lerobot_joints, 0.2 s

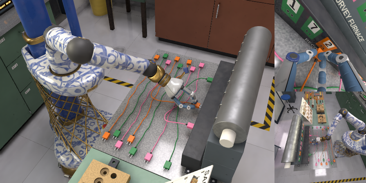R joints 11 65 55 108 26 -49 8, 637 309 852, 79 35 -51, 54 -79 28, 9, tips 0 -17 147, 2 1 140, -11 14 146. Torso joints 493. Base. Camera 1103 -331 1754, -55 40 -73, 64 77 -6
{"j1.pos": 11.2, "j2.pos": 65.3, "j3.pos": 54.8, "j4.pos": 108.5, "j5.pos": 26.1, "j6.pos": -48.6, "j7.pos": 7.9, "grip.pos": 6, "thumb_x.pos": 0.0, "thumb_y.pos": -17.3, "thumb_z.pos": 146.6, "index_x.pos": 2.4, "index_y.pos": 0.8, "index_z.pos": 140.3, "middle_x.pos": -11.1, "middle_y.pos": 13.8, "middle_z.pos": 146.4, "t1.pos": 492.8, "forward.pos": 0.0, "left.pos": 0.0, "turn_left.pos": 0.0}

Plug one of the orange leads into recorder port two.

{"j1.pos": 10.5, "j2.pos": 65.6, "j3.pos": 54.5, "j4.pos": 106.9, "j5.pos": 26.5, "j6.pos": -47.7, "j7.pos": 7.4, "grip.pos": 0, "thumb_x.pos": 0.0, "thumb_y.pos": 0.5, "thumb_z.pos": 137.7, "index_x.pos": -6.5, "index_y.pos": -3.2, "index_z.pos": 134.4, "middle_x.pos": 6.9, "middle_y.pos": -5.2, "middle_z.pos": 133.2, "t1.pos": 492.8, "forward.pos": 0.1, "left.pos": 0.1, "turn_left.pos": 0.0}
